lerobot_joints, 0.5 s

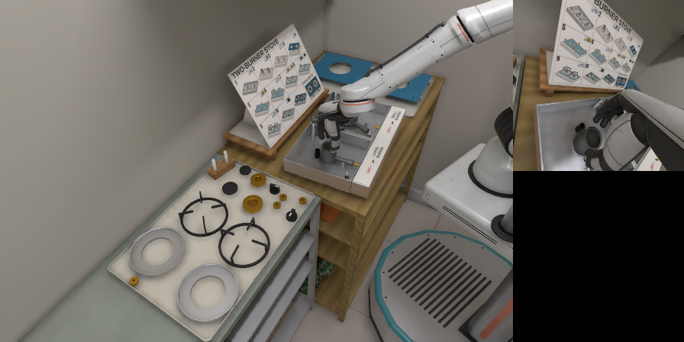R joints -47 11 120 -64 57 90, 489 289 104, -1 -1 -100, 91 -42 0, 60, tips 22 25 177, 34 107 179, 9 107 178, -14 57 94, -30 55 84. Torso joints 494. Base. Camera -181 983 942, 61 -36 -71, -58 -81 -8
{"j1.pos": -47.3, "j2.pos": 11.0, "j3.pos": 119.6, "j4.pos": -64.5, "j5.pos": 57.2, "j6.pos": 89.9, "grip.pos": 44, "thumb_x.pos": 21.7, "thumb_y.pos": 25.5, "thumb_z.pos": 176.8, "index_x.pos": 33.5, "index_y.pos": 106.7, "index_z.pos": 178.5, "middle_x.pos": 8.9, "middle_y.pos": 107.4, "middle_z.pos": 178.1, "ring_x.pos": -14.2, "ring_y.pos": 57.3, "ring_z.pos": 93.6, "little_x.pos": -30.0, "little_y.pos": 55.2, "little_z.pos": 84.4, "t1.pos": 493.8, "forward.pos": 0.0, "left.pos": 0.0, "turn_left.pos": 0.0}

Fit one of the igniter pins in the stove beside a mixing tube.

{"j1.pos": -51.7, "j2.pos": 20.7, "j3.pos": 104.4, "j4.pos": -65.2, "j5.pos": 61.5, "j6.pos": 84.7, "grip.pos": 19, "thumb_x.pos": 21.7, "thumb_y.pos": 41.3, "thumb_z.pos": 176.9, "index_x.pos": 33.6, "index_y.pos": 88.3, "index_z.pos": 178.7, "middle_x.pos": 8.9, "middle_y.pos": 88.7, "middle_z.pos": 178.3, "ring_x.pos": -14.3, "ring_y.pos": 57.3, "ring_z.pos": 93.8, "little_x.pos": -29.5, "little_y.pos": 55.2, "little_z.pos": 84.3, "t1.pos": 493.8, "forward.pos": -0.1, "left.pos": 0.1, "turn_left.pos": 0.0}
